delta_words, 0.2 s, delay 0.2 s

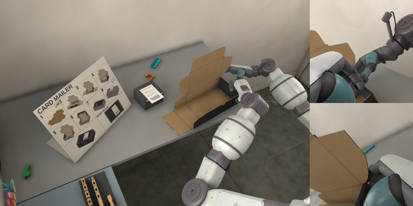R 375 1019 1049, -69 33 -64, -67 4 74, 86, tips 45 6 152, 30 112 155, 6 112 155. L 419 1002 947, -2 90 44, 18 44 -88, 41, tips 21 -29 154, 29 -93 155, 6 -89 155. Base. Camera 1081, 0 75 66, 100 0 0

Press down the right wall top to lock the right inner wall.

R left 4 down 30 away 2 tipaway 3 tipleft 2 open 3t449497496i500500500m500499500 L left 2 down 15 near 2 tipnear 1 close 15t500501500i500515499m501501499 B500500500
